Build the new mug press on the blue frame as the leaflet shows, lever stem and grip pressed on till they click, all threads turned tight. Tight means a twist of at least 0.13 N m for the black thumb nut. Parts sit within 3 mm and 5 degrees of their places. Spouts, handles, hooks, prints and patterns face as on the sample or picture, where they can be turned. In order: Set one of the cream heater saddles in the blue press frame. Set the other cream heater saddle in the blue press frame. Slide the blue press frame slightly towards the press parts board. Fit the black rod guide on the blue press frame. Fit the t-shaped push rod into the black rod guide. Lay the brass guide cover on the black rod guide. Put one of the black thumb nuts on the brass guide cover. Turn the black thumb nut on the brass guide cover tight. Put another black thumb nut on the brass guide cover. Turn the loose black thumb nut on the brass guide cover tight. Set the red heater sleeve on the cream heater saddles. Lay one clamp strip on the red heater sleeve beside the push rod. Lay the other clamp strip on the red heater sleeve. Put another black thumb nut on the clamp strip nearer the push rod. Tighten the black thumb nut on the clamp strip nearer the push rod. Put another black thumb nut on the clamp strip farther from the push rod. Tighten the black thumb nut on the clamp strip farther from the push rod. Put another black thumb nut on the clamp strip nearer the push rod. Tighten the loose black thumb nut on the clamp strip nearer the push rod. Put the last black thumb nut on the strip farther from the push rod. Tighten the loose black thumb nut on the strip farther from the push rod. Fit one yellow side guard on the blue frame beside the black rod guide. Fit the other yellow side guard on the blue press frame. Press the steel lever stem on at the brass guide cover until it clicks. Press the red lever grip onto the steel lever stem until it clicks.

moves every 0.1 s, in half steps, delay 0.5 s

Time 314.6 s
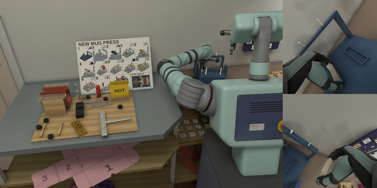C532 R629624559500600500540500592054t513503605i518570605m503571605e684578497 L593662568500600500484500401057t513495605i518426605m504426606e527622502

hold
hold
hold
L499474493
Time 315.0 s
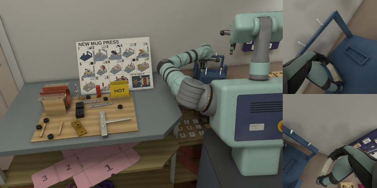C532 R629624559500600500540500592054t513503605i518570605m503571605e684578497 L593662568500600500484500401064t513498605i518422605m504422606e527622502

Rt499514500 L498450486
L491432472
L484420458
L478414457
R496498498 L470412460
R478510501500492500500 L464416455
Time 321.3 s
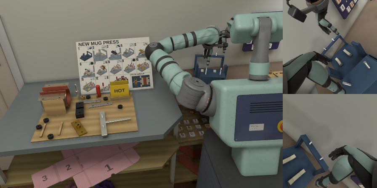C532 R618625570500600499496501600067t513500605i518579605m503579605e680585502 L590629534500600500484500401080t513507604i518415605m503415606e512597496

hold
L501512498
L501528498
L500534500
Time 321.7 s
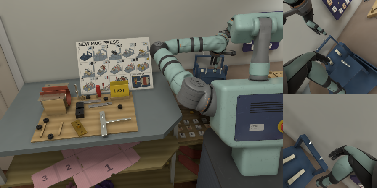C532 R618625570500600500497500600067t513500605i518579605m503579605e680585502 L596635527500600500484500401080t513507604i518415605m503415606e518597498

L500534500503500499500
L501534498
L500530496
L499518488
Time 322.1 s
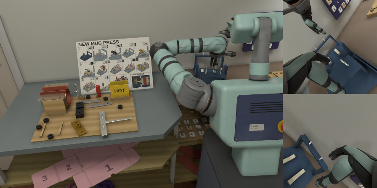C532 R618625570500600500497500600067t513500605i518579605m503579605e680585502 L596638527500600500484500401080t513507604i518415605m503415606e518598498

L498504481
L497498479
L497496479
L497496477m500502500
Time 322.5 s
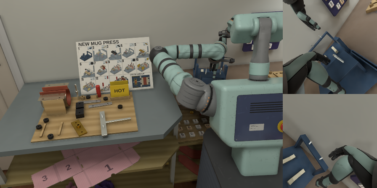C532 R618625570500600500497500600067t513500605i518579605m503579605e680585502 L596646528500600501484501401080t513507604i518415605m503415606e518604499

L497496472i500506502m500504500
L496496470i500510503m500507500
L496496470i500513505m500510501
L497494468i499517506m500514502
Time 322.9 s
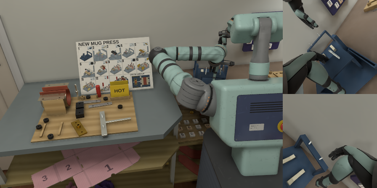C532 R618625570500600500497500600067t513500605i518579605m503579605e680585502 L596648525500600501484501401081t513507604i518410604m504412605e517605499

L496494465i499520506m500517502
L496496465i499523507m500519502
L497496468i499524507m500520502
L499496482i499525506m500520501
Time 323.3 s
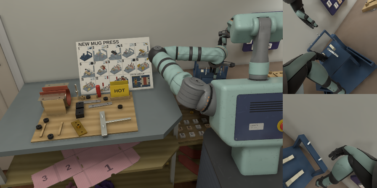C532 R619626571500600500497500600067t513500605i518579605m503579605e680585502 L595648522500600501484501401081t513507604i518403601m504405603e516603499

L500498496i499526506m500520501
L500498496i500524504m500519500
Li500521503
Lm500513500
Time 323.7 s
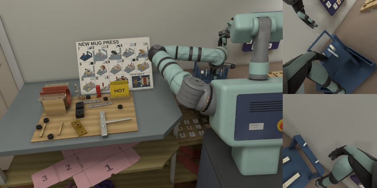C532 R619625570500600500497500600067t513500605i518579605m503579605e680585501 L595648518500600501484501401081t513507604i518406602m504407604e516601498

Lm500511500
Li500513502m500508500
Li500511502m500506500
Li500509501m500504500
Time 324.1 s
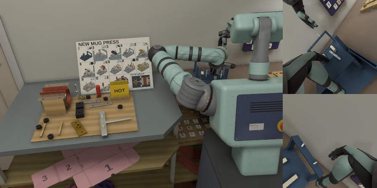C532 R619625570500600500497500600067t513500605i518579605m503579605e680585501 L595647518501600501484501401077t513507604i518417606m503417605e516601498

Li499508501m500503500
Li499506501m500502500
Li499504501m501500500
Li500503501m500499500
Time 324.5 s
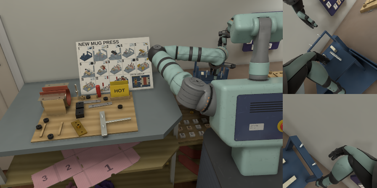C532 R618625570500600500497500600067t513500605i518579605m503579605e680585501 L595647518501600501484501401073t513507604i518421607m503421606e516601498

Li500503500m500498500
Li500502500m500497500
Li500501500m500496500
L500500491i500500499m500495500
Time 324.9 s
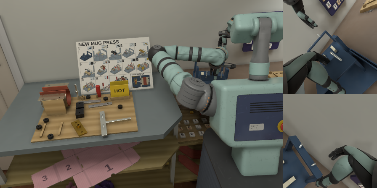C532 R618625570500600500497500600067t513500605i518579605m503579605e680585502 L595647518501600501484501401073t513507604i517421607m503421606e516602498

L499500484i500498499
L499500484i501498499
L499498488i501500499
L500498496i501501499
L502498501i501500499
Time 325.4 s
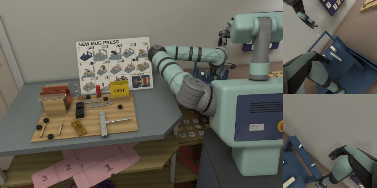C532 R618625570500600500497500600067t513500605i518579605m503579605e680585502 L595647518501600501484501401075t513507604i517420607m504418606e516601498

Li500499498
Li500497498
Li500496498
Li500498500
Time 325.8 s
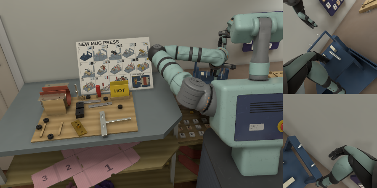C532 R618625570500600500497500600067t513500605i518579605m503579605e680585502 L594647516501600501484501401079t513507604i518415606m504415606e516601498

Li500500501
Rt500498500i499502500m500494499
Rt500495500i498506500m500479492
Rt500492499i496508499m501463476
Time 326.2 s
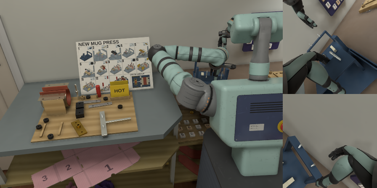C532 R618625570500600500497500600067t513500605i518579605m503579605e680585502 L594647516500600501484501401079t513507604i518416605m504415606e516601498

Rt500492499i496508499m502464463
Rt500494499m502478469
hold
Rm500498494
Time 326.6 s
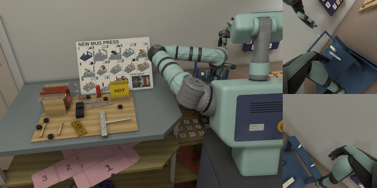C532 R618625570500600500497500600067t513500605i518579605m503578605e680585502 L595647516500600501484501401080t513507604i518413605m504415606e516601498

Rm500499495
Rt500503501i499497501m500500496 L499492497
Rt500508501i499491501 L499470497
Rt500511501i500488501 L500446500500502500500
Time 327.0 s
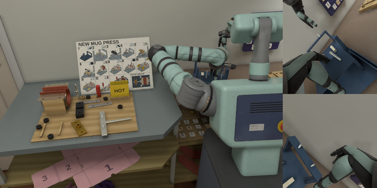C532 R618625570500600500497500600060t513491604i514589604m505538572e680585502 L595647516500600501484501401080t513507604i518414605m504415606e516601498

Rt500512500i500489500 L496428505500512500500e488480488
Rt500511500i500491500 L488424512500524500500e470498484
Rt500512500i500490500e495514506 L476444524500540500500
R497498492t500513500i500489500 L465466537499552502500
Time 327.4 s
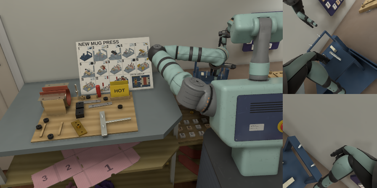C532 R618625570500600500497500600059t513490603i513587605m505536564e680585502 L594647516500600501484501401080t513507604i518414605m504415606e516601498

R487498470t500512500i500490500 L459478547500558500500
R479496444t500510500i500495500 L458480549502556501500
R473496426t499500500 L455480550502548501500
R470496418500498500500t500502500i500492499m500500499 L459480545502536501500
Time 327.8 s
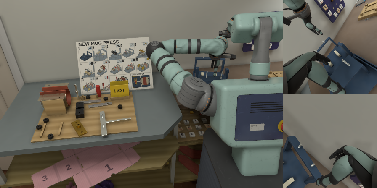C532 R619625570500600500497500600039t513503604i513573606m505537563e680585502 L593633518500600501474501403080t513507604i518414605m504415606e512596495

R473496424i500496500 L477488527502520501500
R480496438t500503499i500496499 L494494508
R490498465t501508498i501494498m500500499
R497498488500500500500t500502500i500501500m500500501
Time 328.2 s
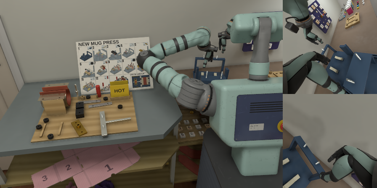C532 R616625564500600500497500600020t513517605i513562606m505537563e682585501 L585627528500600500438500422080t513507604i518414605m504415606e502606491

Rm500500501
hold
R501496498
B494505501
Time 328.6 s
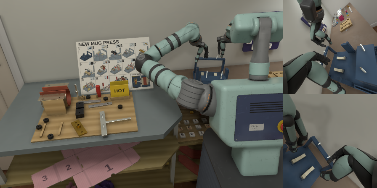C532 R610625548500600501496499600016t513518605i513558605m505536562e682581499 L579625535501600500425501434080t513507604i518414605m504415606e500609490

B485513503
B476522504
B468529506
B462534507
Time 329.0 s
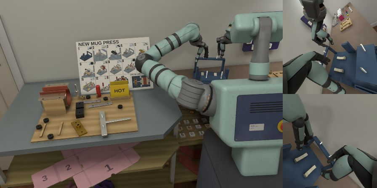C532 R609625547500600501496499600014t513521604i513558605m505536562e682581499 L579625535500600501425501434080t513507604i518414605m504415606e500609490

B458538508
L502500501 B455541508
B454541508
B456539508
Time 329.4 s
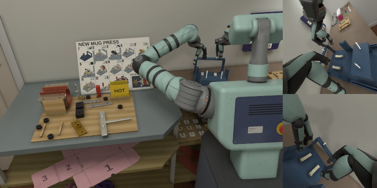C532 R604626542499600500495500600015t513520604i513558605m505536563e676580493 L574625529500600500426500433080t513507604i518414605m504415606e494609483

B460536508
B466531507
B473524505
B482516503
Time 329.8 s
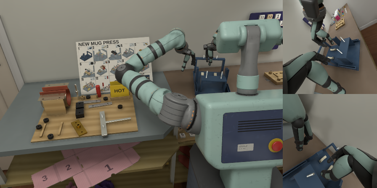C532 R584625522500600500493500600015t513520604i513558605m505536563e658580476 L555625509500600501427501431080t513507604i518414605m504415606e477609462

B491508502
B498505501
B499511502
B498523505
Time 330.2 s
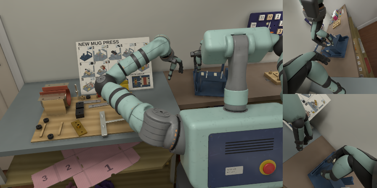C532 R565625502500600501491499600015t513520604i513558605m505536563e641581459 L536625488501600501429501430080t513507604i518414605m504415606e460609440

B497534507
B496543509
B494551510
B493558511
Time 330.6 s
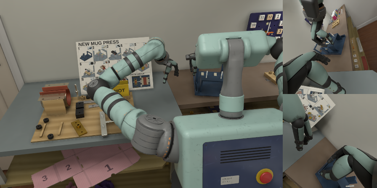C532 R560625497500600500490500599015t513520604i513558605m505536563e636581454 L531625483500600501429501429080t513507604i518414605m504415606e455609434

B493562513
B493563514
B493564513
B493563513
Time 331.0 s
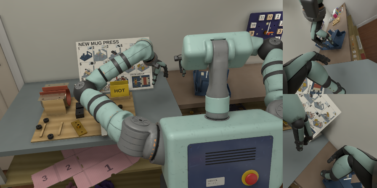C532 R543625494500600501488499599015t513520604i513558605m505536563e619580453 L515625480500600501431501428080t513507604i518414605m504415606e439609428

B493559512
B494554511
B495547510
B496538508
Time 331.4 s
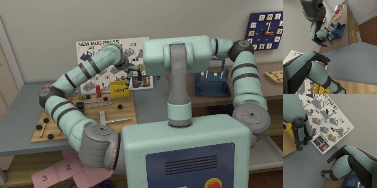C532 R511625488500600500484500599015t513520604i513558605m505536563e589581449 L483625472500600501434501425080t513507604i518414605m504415606e410609418

B497528506
B498518504
L507496499
hold
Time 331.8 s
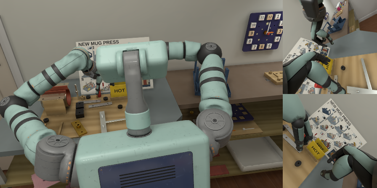C532 R479625479500600501480499598015t513520604i513558605m505536563e559580444 L452625463500600501437501423080t513507604i518414605m504415606e381609406

hold
hold
hold
hold
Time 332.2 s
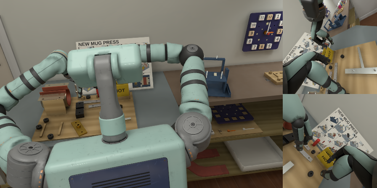C532 R464625475500600501478500598015t513520604i513558605m505536563e545581441 L437625458500600501438501421080t513507604i518414605m504415606e368609400

hold
hold
R493518472 L481518518500518500500t500497500i500502500m500502499
R482538443 L456540539500538500500t500492500i500508500m500507500
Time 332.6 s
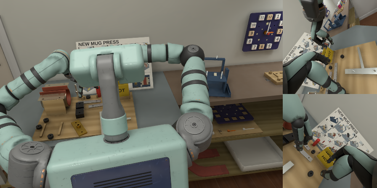C532 R465625475500600500478500598015t513520604i513558605m505536563e544581441 L438625458500600501438500421080t513507604i518414605m504415606e367609400

R474546428 L439552551500548500500t500488500i500511500m500511500
R471548420 L436556554500552500500i500511500m500511500
R475558425 L442566550499554502500t500497500i500501500m500502500
R480568438 L454572543501554503500t499499500i500501500m500501500
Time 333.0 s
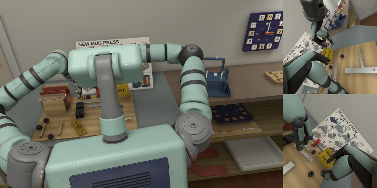C532 R464625475500600500478500598015t513520604i513558605m505536563e544581441 L437625458500600501438501421080t513507604i518414605m504415606e367609400

R489568462 L473572525501542503500t500498500m500501500
R498560481 L490564508501528503500t500492500i500505500m500504500
R502532492 L499536502501514503500t500498500i500503500m500503500
R502508496 L501508498502504501500t500497500
